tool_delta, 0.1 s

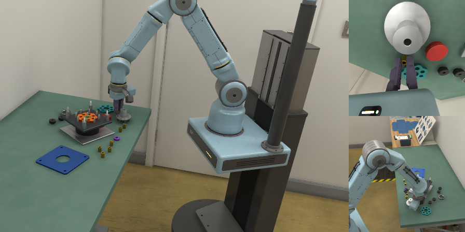R -155 672 1385, 0 100 0, -68 0 -73, 11. Base. Camera 692, 5 44 90, 99 -11 0

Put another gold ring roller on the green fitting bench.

R500500500500500499515 B500500500
